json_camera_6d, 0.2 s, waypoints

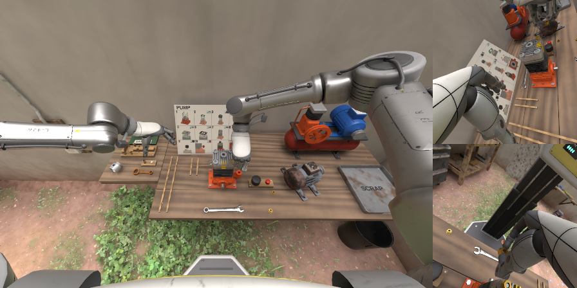R 103 86 639, 1 66 75, -6 75 -66, 3, tips 17 37 122, 19 65 124, 7 49 68, -11 46 60. L -234 17 650, 0 65 76, -79 47 -41, 104, tips 9 10 133, 25 -111 135, 7 -113 136, -11 -113 132. Base. Head 0 49. Camera 781, 0 -66 -75
{"right": {"position": [0.103, 0.086, 0.639], "rotation": [0.998, 0.042, -0.043, -0.060, 0.750, -0.658], "gripper": 0.003, "thumb": [0.017, 0.037, 0.122], "index": [0.019, 0.065, 0.124], "middle": [0.007, 0.049, 0.068], "ring": [-0.011, 0.046, 0.060]}, "left": {"position": [-0.234, 0.017, 0.650], "rotation": [0.618, 0.595, -0.514, -0.787, 0.466, -0.406], "gripper": 0.104, "thumb": [0.009, 0.010, 0.133], "index": [0.025, -0.111, 0.135], "middle": [0.007, -0.113, 0.136], "ring": [-0.011, -0.113, 0.132]}, "base": [0.000, 0.000, 0.000], "head": [0.001, 0.850]}

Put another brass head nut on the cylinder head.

{"right": {"position": [0.024, 0.028, 0.680], "rotation": [0.999, 0.037, -0.039, -0.053, 0.754, -0.654], "gripper": 0.000, "thumb": [0.017, 0.045, 0.119], "index": [0.020, 0.057, 0.120], "middle": [0.007, 0.048, 0.068], "ring": [-0.011, 0.046, 0.061]}, "left": {"position": [-0.233, 0.017, 0.650], "rotation": [0.610, 0.598, -0.520, -0.792, 0.462, -0.399], "gripper": 0.103, "thumb": [0.009, 0.010, 0.133], "index": [0.025, -0.112, 0.135], "middle": [0.007, -0.113, 0.136], "ring": [-0.011, -0.113, 0.132]}, "base": [0.000, 0.001, 0.000], "head": [0.011, 0.847]}
